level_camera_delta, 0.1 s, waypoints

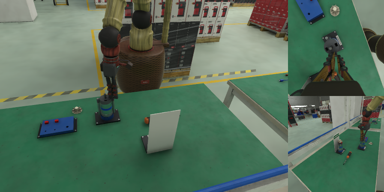R -125 528 711, 0 100 1, 15 -1 99, 7. Base. Camera 677, 3 60 80, 100 -4 0

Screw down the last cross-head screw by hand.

R497500496499585501493 B500500500
